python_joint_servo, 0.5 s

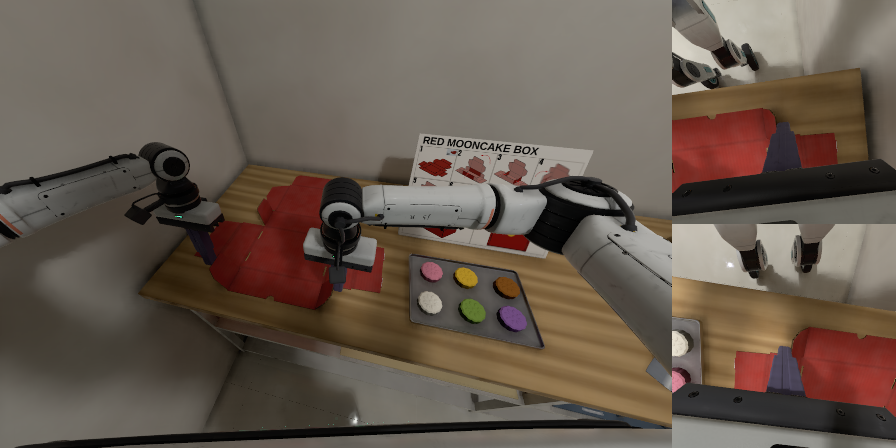R joints 77 17 -91 101 -103 87 -82, 393 -17 871, 0 1 -100, 25 97 1, 0. L joints 78 48 -88 84 87 -91 22, 474 309 873, -16 3 -99, 24 97 -1, 0. Torso joints 389. Base. Head -2 48. Camera 146 -4 1357, 67 -2 -74, -3 -100 0
right.servo_j([1.341, 0.303, -1.585, 1.764, -1.803, 1.523, -1.424])
right.gripper.move(0.000)
left.servo_j([1.363, 0.843, -1.536, 1.464, 1.517, -1.593, 0.381])
left.gripper.move(0.000)
torso.move(0.389)
base.move(0.000, 0.000, 0.000)
head.move(-0.031, 0.838)

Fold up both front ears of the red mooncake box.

right.servo_j([1.262, 0.199, -1.584, 1.630, -1.899, 1.351, -1.447])
left.servo_j([1.283, 0.793, -1.517, 1.488, 1.609, -1.486, 0.441])
